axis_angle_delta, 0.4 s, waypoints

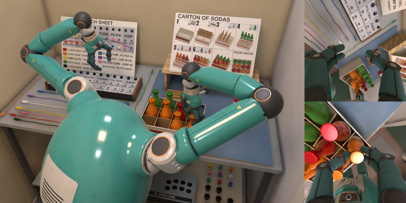R 364 -122 168, 7 -5 -100, -25 -97 3, 21, tips 0 -19 145, 12 20 146, -12 19 146. L 292 353 277, 28 -2 -96, 96 -4 28, 49, tips 0 34 145, 12 -32 147, -12 -33 146. Base. Camera -357 -602 955, 55 54 -63, 69 -72 -2

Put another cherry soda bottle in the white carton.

right position: 0.3 -0.3 5.1; rotation: 0.08 -0.10 0.99 1.0; gripper: 5.7; thumb: 0.0 -1.9 0.1; index: 0.0 1.7 0.0; middle: 0.0 1.8 0.0
left position: 0.0 0.0 0.0; gripper: 5.0; thumb: 0.0 0.0 0.0; index: 0.0 0.0 0.0; middle: 0.0 0.0 0.0
